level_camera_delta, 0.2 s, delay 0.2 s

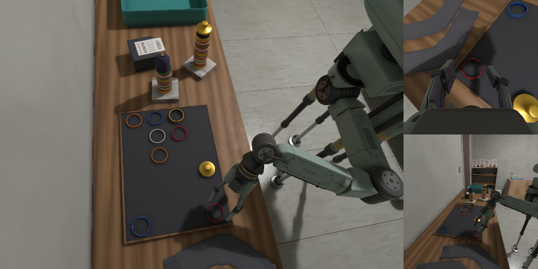R 139 772 102, -37 76 -53, -73 11 67, 68. Base. Camera 841, 9 91 41, 100 -9 0

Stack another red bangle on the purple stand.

R487530485
